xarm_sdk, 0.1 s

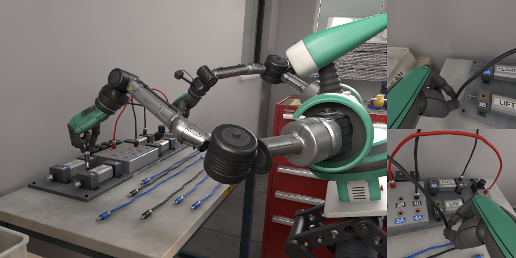R 632 -43 147, 11 29 -95, 81 -58 -8, 0, tips 16 40 123, 16 55 126, 7 45 63, -10 44 56, -22 42 51. L 685 387 152, 15 -27 -95, -79 -62 6, 0, tips 16 -39 125, 16 -57 126, 7 -44 69, -10 -41 61, -22 -40 56. Base. Camera 76 1103 413, 38 -90 -21, -92 -40 5
right.set_servo_cartesian([632.2, -43.0, 147.2, -175.4, -17.4, 53.1])
right.set_gripper_position(0)
right.move_thumb(16.1, 39.9, 123.5)
right.move_index(16.3, 55.2, 126.1)
right.move_middle(6.7, 45.1, 63.0)
right.move_ring(-9.7, 43.5, 55.6)
right.move_little(-22.0, 41.8, 50.8)
left.set_servo_cartesian([684.6, 386.8, 152.0, 176.6, -17.9, -50.8])
left.set_gripper_position(0)
left.move_thumb(15.5, -39.4, 125.0)
left.move_index(15.8, -57.0, 126.4)
left.move_middle(6.5, -43.8, 69.2)
left.move_ring(-9.9, -41.3, 61.3)
left.move_little(-21.8, -39.9, 55.6)
base.move(0.0, 0.0, 0.0)

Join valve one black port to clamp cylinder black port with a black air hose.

right.set_servo_cartesian([658.2, 3.5, 151.1, -174.4, -22.1, 53.8])
right.move_thumb(17.9, 64.8, 111.5)
right.move_index(22.0, 25.2, 111.1)
right.move_middle(6.7, 45.1, 62.9)
right.move_ring(-9.8, 43.1, 55.6)
right.move_little(-21.6, 41.7, 51.1)
left.set_servo_cartesian([716.4, 349.1, 153.1, 176.0, -22.0, -50.1])
left.move_thumb(15.6, -48.0, 122.0)
left.move_index(17.3, -47.2, 123.0)
left.move_middle(6.5, -43.8, 69.3)
left.move_ring(-9.9, -41.3, 61.7)
left.move_little(-21.3, -40.0, 55.2)
base.move(-0.1, 0.0, 0.0)
